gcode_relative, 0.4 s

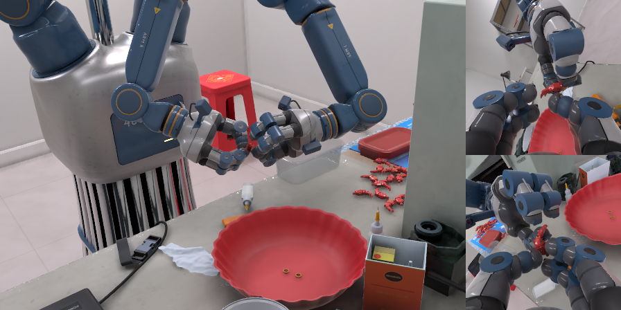R 480 31 131, 67 60 -43, 41 -79 -46, 0, tips 0 -13 108, 16 11 112, -15 8 110. L 519 47 149, -25 -96 -11, -46 22 -86, 11, tips 0 17 108, 15 -17 109, -15 -16 110. Camera 1147 -444 519, -74 51 -43, 59 80 -7

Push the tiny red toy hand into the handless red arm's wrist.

T2 G91 G1 X0.0 Y0.0 Z0.0 A0.0 B0.0 C0.0 S0.0
T2 M100 (thumb) 0.0 -7.3 -0.8
T2 M100 (index) 0.0 7.1 2.6
T2 M100 (middle) 0.0 8.0 1.5
